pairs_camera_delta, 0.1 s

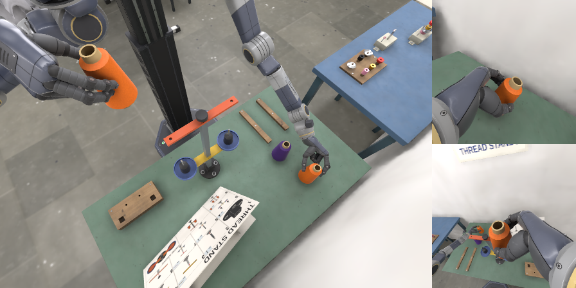R -197 -120 369, 62 -3 78, 47 81 -35, 47, tips 16 14 124, 23 77 125, 6 77 125, -10 43 56, -22 41 51. L 386 107 849, -26 96 10, -95 -27 13, 47, tips 15 -16 124, 24 -77 125, 7 -78 125, -10 -43 56, -22 -42 51. Base. Camera 900, -1 -40 -92

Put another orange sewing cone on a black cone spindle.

R: position x=+19 y=+17 z=-7 rotation rx=-0.2 ry=+3.5 rz=+8.9 grip=-15 thumb thumb_x=+3 thumb_y=+41 thumb_z=-13 index index_x=-1 index_y=-20 index_z=-5 middle middle_x=+0 middle_y=-22 middle_z=-7 ring ring_x=+0 ring_y=-1 ring_z=+1 little little_x=+0 little_y=+0 little_z=+0 | L: position x=+1 y=+1 z=+0 grip=-15 thumb thumb_x=+3 thumb_y=-40 thumb_z=-13 index index_x=-2 index_y=+19 index_z=-4 middle middle_x=-1 middle_y=+22 middle_z=-7 ring ring_x=+0 ring_y=+1 ring_z=+0 little little_x=+0 little_y=+0 little_z=+0 | base forward=+0 left=+0 turn_left=+0.0
